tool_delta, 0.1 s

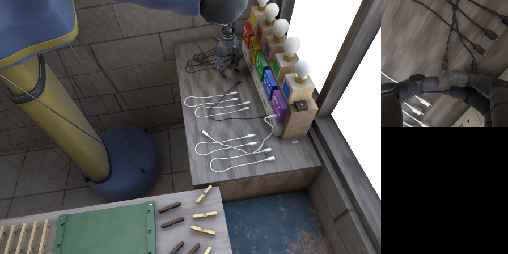R 94 839 935, 0 100 0, 78 0 62, 15, tips 0 -19 158, 15 18 160, -15 18 160. Camera 1683, -8 81 58, 100 10 0

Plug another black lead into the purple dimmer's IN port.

R503500504500499500505t500497500i500503499m500502500
